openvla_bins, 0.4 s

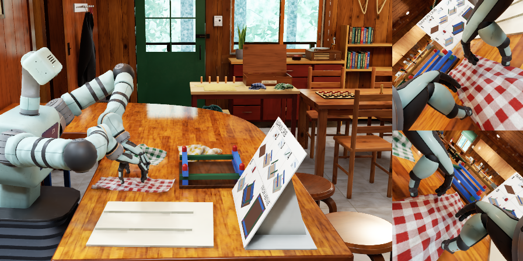R -221 171 1736, 3 94 34, 97 -11 23, 56, tips 13 5 104, 18 74 105, 4 74 106. L -220 148 1832, 3 99 16, -97 -1 23, 45, tips 12 -10 105, 17 -68 105, 4 -69 106. Base. Camera 1626, 0 -97 -24

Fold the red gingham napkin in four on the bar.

123 130 112 128 128 128 178 128 128 128 128 128 128 128 128 128 115 139 116 135 137 135 146 128 128 128 128 128 128 128 128 128 128 128 128
